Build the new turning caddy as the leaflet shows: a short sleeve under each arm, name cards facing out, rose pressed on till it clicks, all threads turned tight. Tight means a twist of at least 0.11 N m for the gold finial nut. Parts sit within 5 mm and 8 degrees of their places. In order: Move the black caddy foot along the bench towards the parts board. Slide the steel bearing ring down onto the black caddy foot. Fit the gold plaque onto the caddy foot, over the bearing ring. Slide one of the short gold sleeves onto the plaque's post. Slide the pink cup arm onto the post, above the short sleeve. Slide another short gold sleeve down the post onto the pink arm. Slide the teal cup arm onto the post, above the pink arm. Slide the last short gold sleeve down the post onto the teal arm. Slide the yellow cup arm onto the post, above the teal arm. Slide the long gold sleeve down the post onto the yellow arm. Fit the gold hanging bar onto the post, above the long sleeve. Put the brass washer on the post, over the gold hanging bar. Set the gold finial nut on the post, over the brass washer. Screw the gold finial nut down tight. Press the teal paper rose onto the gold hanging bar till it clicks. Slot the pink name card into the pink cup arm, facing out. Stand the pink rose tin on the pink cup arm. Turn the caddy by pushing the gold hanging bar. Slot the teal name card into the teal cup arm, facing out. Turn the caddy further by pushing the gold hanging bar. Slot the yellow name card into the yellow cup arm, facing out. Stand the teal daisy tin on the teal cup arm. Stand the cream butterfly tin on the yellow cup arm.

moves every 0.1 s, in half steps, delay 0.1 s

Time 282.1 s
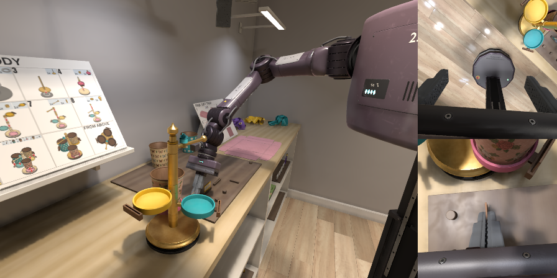C517 R493600412475586454412500548001e558493477 L507484321500600500489500599110e581420295

R518424492500498500500e526470520
R531420486500496500500e529472522
R553436480502492499500e534484522
R572458472500488500500e535494521
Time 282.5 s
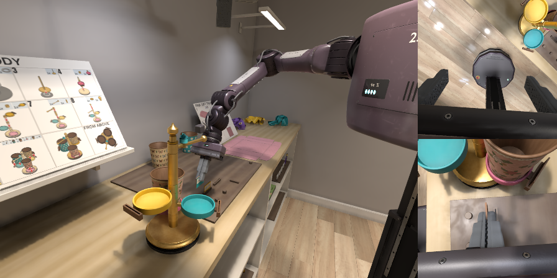C517 R498584409476585454411500546001e564486482 L507484321500600500489500599110e581420295

R583476463500486500500e528498516
R589486457500484500500e520502511
R578492455500482500500e507502505
R560492451500480500500e488498495
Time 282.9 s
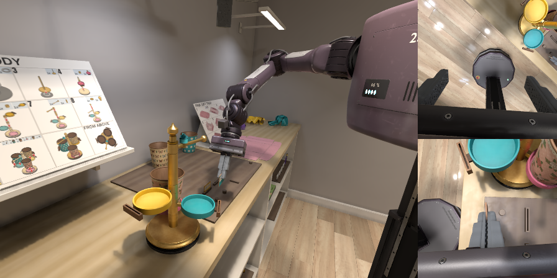C517 R516579401481586452407500536001e572486486 L507484321500600500489500599110e581420296

R533490441500478500500
R510488434499478498500
R490488432499480498500
R480490438500482500500
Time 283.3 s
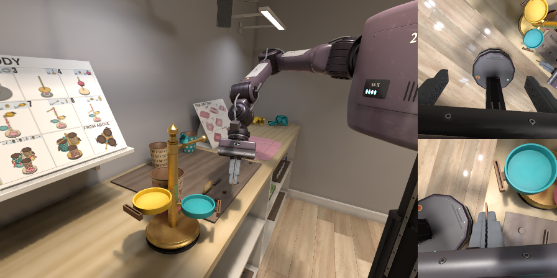C517 R521577388490585449402500520001e566485483 L507484321500600500489500599110e581420296

R484492456500488500500
R491494473500494500500
R497496488
hold
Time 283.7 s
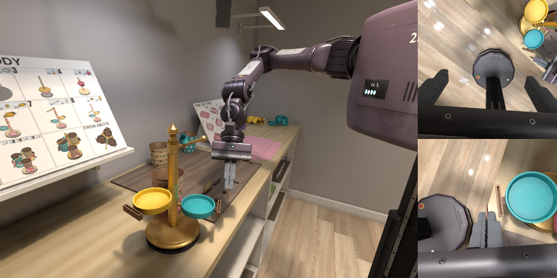C517 R518576380494586449401500512001e555484476 L507484321500600500489500599110e581420296

hold
hold
hold
hold
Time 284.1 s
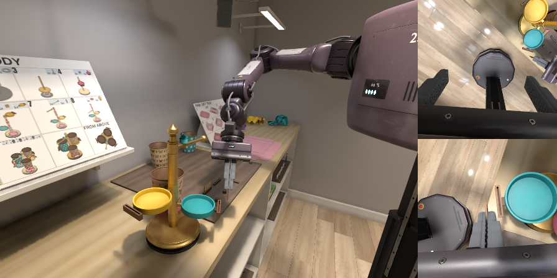C517 R517576380494586449401500513001e555484475 L507484321500600500489500599110e581420296

R498498492503498501500
R494500485
R487500478504498500500
R483502471509498499500
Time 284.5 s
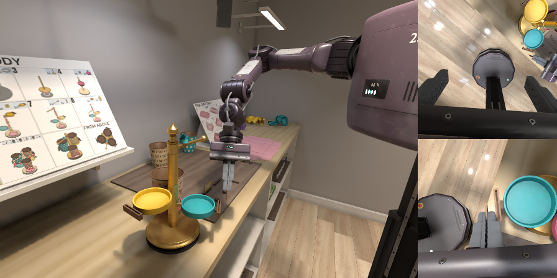C517 R516576378494586450401500512001e553484473 L507484321500600500489500599110e581420296

R480502470509498499500
R482504473507498500500e466492462
R491508484e478498471
R499510494e489504485
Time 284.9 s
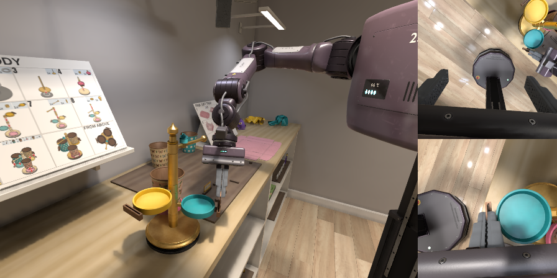C517 R511577372495589455400500510001e545483465 L507484321500600500489500599110e581420296

R504508500
R503506501
R500504500
hold
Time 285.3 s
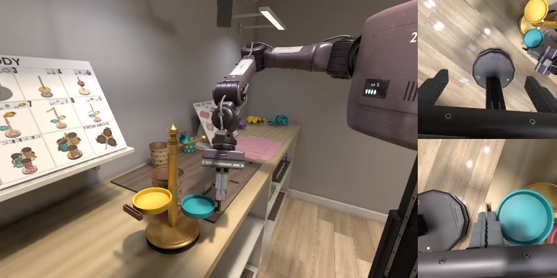C517 R511579372495589455400500510001e544483464 L507484321500600500489500599110e581420295

R497502499
R497502499
hold
R501498497
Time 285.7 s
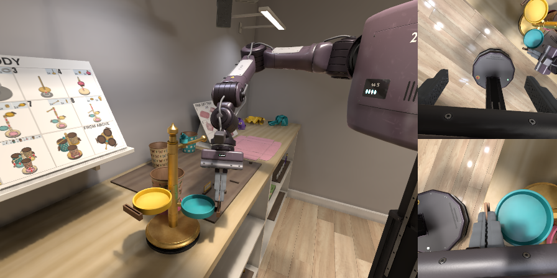C517 R511580372496589455400500510001e544484464 L507484321500600500489500599110e581420295

R500498496
R501500495
R502500496497500502500
R503502498492500502500
R503504501491500501500
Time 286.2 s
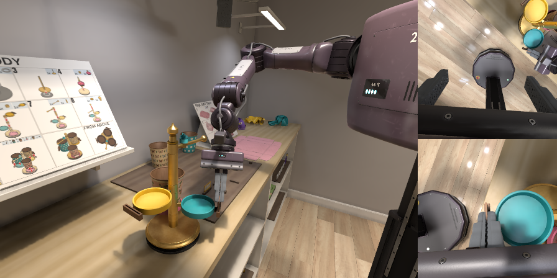C517 R511580371495589455400500510001e544484464 L507484321500600500489500599110e581420295

R504504502491500501500
R504506502
R503508501
R503506498
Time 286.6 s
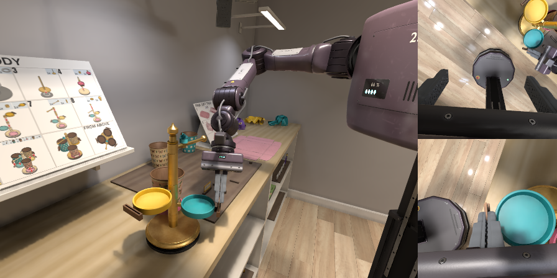C517 R511581372495586449401500510001e546486466 L507484321500600500489500599110e581420295

hold
hold
hold
R502498499500498500537
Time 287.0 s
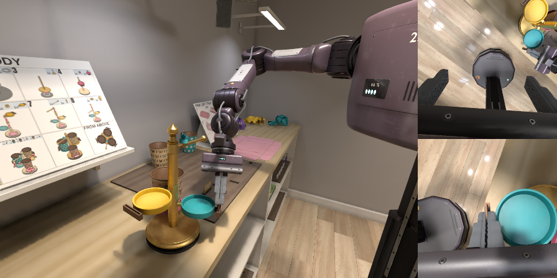C517 R511582372495586449401500510001e546486466 L507484321500600500489500599110e581420295

hold
R502498499500500500500
hold
hold
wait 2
